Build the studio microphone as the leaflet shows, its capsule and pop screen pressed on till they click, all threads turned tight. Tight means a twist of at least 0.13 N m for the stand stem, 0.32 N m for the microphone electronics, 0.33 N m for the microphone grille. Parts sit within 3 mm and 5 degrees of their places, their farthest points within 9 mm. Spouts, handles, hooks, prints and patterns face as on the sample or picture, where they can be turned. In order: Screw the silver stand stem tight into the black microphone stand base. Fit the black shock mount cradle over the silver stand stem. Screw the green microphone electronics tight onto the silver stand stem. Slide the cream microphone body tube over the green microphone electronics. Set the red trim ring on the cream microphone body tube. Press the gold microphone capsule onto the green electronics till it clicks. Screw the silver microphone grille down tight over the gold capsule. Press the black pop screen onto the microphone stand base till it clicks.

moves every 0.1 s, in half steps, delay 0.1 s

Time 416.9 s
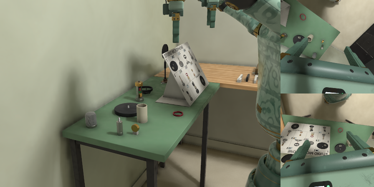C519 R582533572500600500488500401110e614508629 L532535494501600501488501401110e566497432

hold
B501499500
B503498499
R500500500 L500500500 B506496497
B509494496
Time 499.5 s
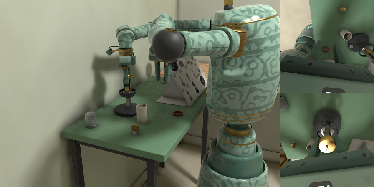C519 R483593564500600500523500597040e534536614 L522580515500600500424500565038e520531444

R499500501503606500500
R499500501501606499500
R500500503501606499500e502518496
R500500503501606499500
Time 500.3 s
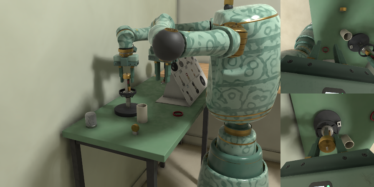C519 R482593564499600501596501471040e534542613 L521580515500600500424500565038e520531444

R501500501500600500500
R501500501500562500500
hold
R501500501500502500500
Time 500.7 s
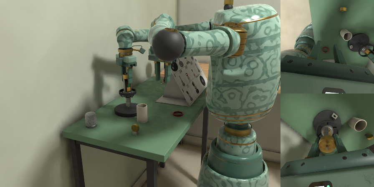C519 R482593564500600501557501418040e534545613 L521580515500600500424500565038e520531444

hold
R501500501500500500513
hold
hold
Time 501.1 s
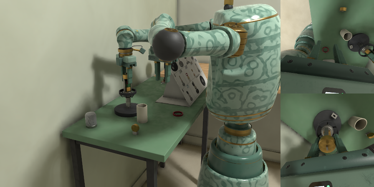C519 R482593564500600501556501417053e534545613 L521580515500600500424500565038e520531444

hold
R501498499500492500500
R501498499500454500500
R501498501500414500500
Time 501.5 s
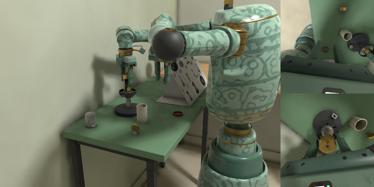C519 R482593564500600501558501418053e534545613 L521580515500600500424500565038e520531444

R501498501500398500500e498492504
R501500499500394500500
R501500499500392500500
R500498500500394500500
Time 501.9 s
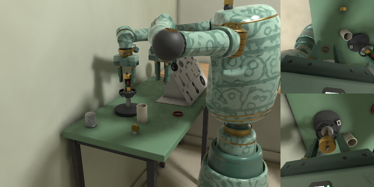C519 R482593564500600501597501477053e534543613 L521580515500600500424500565038e520531444

R500498500500394500500
R500498500500392500500
R501498501500394500500
R500498500500394500500
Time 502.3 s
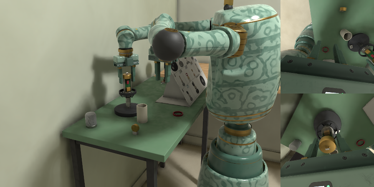C519 R482593564499600501583500556053e534539614 L521580515500600500424500565038e520531444

R500498500500394500500
R501498499500394500500
R500498500500392500500
R501500501500392500500
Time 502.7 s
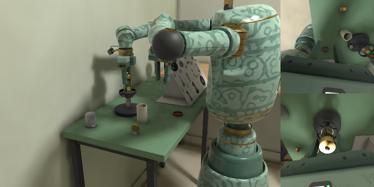C519 R482593564499600501517499599053e534535614 L521580515500600500424500565038e520531444

R501498501500394500500
R500498500500394500500
R501500499500394500500e500498497
R501498499500394500500
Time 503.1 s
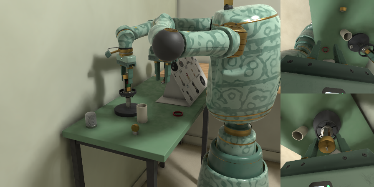C519 R482593565500600501439499580053e534533613 L521580515500600500424500565038e520531444

R501498501500394500500
R500500500500392500500
R500500500501392499500
R500498500501394499500
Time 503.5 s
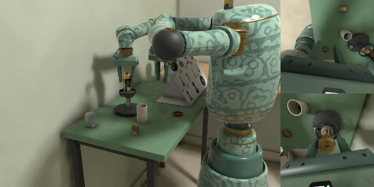C519 R482593564500600500401499510053e534531613 L521580515500600500424500565038e520531444

R501498501500394500500
R503498500500394500500
R501498501500392500500
R500500500500392500500
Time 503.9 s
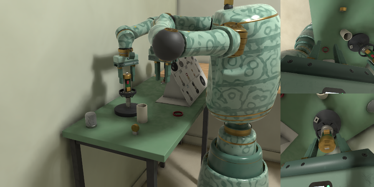C519 R482593565500600501424500435053e535529612 L521580515500600500424500565038e520531444

R500500500500394500500
R501498499500402500500
R501498499500438500500
hold
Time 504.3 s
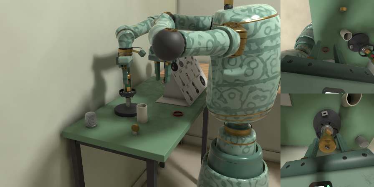C519 R482593564499600500494500400053e535528612 L521580515500600500424500565038e520531444

hold
R501498501501500499478
hold
hold
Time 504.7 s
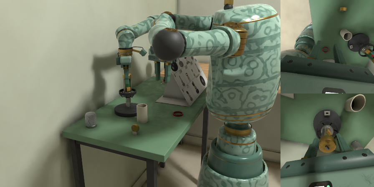C519 R482593564500600501504501400051e535528612 L521580515500600500424500565038e520531444

hold
R501500501499508501500
R500500500499546501500
R500500500500586500500e499512501
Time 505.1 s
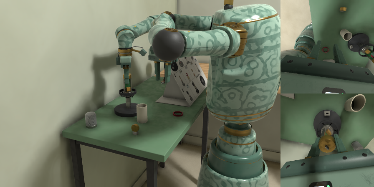C519 R482593564500600501501501400040e535528612 L521580515500600500424500565038e520531444

R500500500499604501500
R500500500499606501500
R501500499499606501500
R501500499500608503500
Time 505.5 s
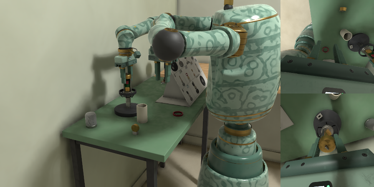C519 R482593565500600501435501424040e535529612 L521580516500600500424500565038e520531444

R500500500500608503500
R499500499500606503500
R499500499500606503500
R499500499500606503500e498514504
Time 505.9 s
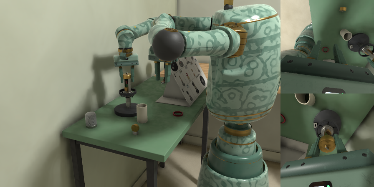C519 R483593565501600501400501496040e534531612 L522580516500600500424500565038e520531444

R499500499500606503500
R499500499500608503500
R497500500501608501500
R497500500501606501500
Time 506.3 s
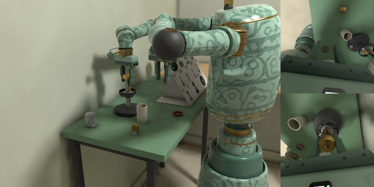C519 R483593565501600500429500570040e534533613 L522580516500600500424500565038e520531444

R497500500501606501500
R497500500501606501500
R497500500501606501500
R497502500501608501500e499518499
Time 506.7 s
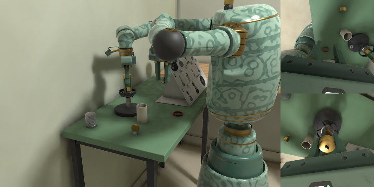C519 R483593564500600500502500600040e534535614 L522580515500600500424500565038e520531444

R499502501503608500500
R497502503503606500500
R499502501503606500500
R499502501501608499500
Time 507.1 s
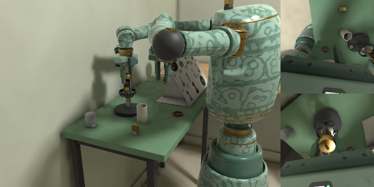C519 R483593564499600500574500567040e534538614 L522580515500600500424500565038e520531444

R500502503501608499500
R500502503501606499500
R500502503501606499500e502522496
R500502503500608500500
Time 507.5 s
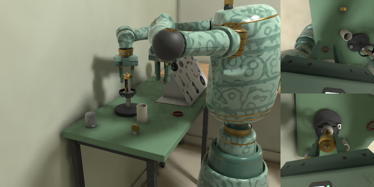C519 R482593564499600501600501492040e534541614 L521580515500600500424500565038e520531444

R501502501500608500500
R501502501499600499500
R501502501499562499500
hold
